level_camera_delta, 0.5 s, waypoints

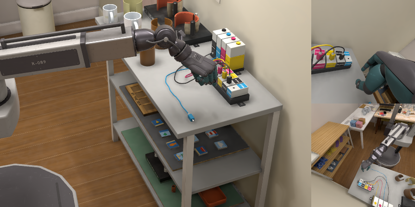R 173 1001 1474, 21 97 8, 91 -16 -38, 13, tips 15 25 122, 15 69 123, 6 36 87, -9 31 78, -18 32 70. Base. Camera 1105, 0 59 80, 100 1 0

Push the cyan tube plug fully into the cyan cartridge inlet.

R452520466444463511501t500500500i500500500m500500500r500499499l500500501 B500500500
